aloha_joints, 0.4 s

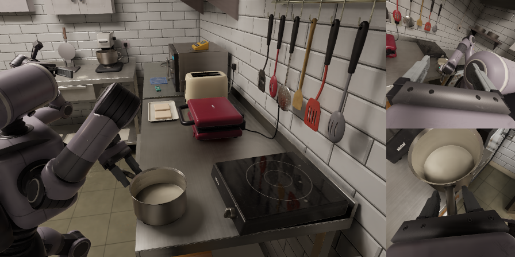R joints 147 27 -125 139 -65 98 166, 276 -271 75, 14 -68 -72, -98 -20 0, 52. L joints 83 23 -5 131 -84 82 47, 249 79 374, 23 -97 -7, -94 -24 24, 94. Torso joints 277. Camera -76 -870 587, 66 60 -45, 67 -74 -2
[1.446, 0.405, -0.081, 2.292, -1.473, 1.433, 0.827, 1.00, 2.558, 0.473, -2.174, 2.431, -1.143, 1.715, 2.904, 0.55, 0.277]

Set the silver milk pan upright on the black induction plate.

[1.446, 0.404, -0.082, 2.292, -1.474, 1.433, 0.826, 1.00, 2.532, 0.475, -2.201, 2.448, -1.182, 1.694, 2.926, 0.55, 0.277]
